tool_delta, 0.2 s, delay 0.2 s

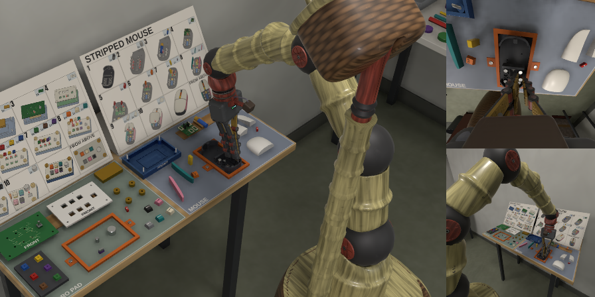R 105 1284 1419, 20 97 -14, 59 -1 81, 9. Base. Camera 1327, 4 67 74, 100 -6 0

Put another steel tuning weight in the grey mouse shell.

R500499503499500499498
